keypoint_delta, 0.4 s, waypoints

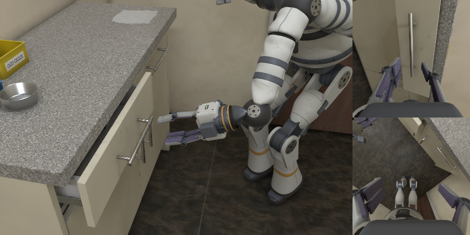R 95 281 989, 0 100 0, -54 0 84, 120. L -21 529 685, -90 37 22, -36 -93 10, 50. Camera 592, 0 58 81, 100 0 0

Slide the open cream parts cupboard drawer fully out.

R500500500 L498505502498492497495494500
